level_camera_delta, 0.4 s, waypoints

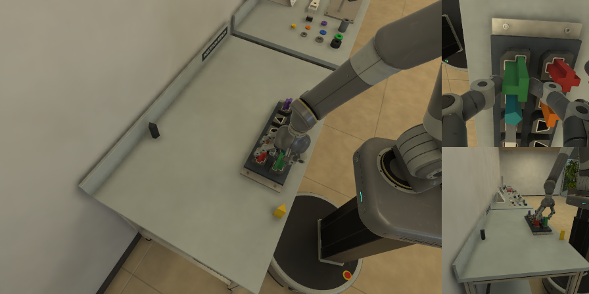R 260 795 449, -1 100 0, -89 -1 46, 26, tips 0 -26 175, 30 95 176, 0 23 177, -30 96 176. Base. Camera 927, 3 85 52, 100 -3 0

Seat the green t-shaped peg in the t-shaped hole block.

R500511501500500500485t500514495i500500500m500480493r500500500 B500500500
